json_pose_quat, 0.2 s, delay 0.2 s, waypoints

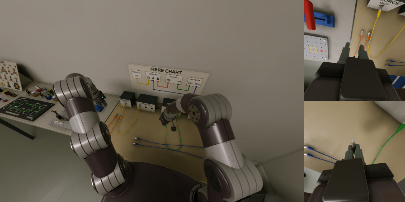R 441 28 963, 16 14 -98, 64 -77 0, 11. L 437 499 1051, 20 1 -98, -1 -100 -1, 30. Base. Camera 21 22 1608, 69 17 -71, 24 -97 0
{"right": {"position": [0.441, 0.028, 0.963], "rotation": [0.039, -0.935, -0.337, -0.100], "gripper": 0.011}, "left": {"position": [0.437, 0.499, 1.051], "rotation": [0.003, -0.995, 0.004, -0.102], "gripper": 0.030}, "base": [0.000, 0.000, 0.000]}

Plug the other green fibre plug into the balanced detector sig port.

{"right": {"position": [0.472, -0.065, 0.967], "rotation": [0.022, -0.973, -0.203, -0.104], "gripper": 0.000}, "left": {"rotation": [-0.002, -0.995, 0.002, -0.104]}, "base": [0.000, 0.000, -0.001]}
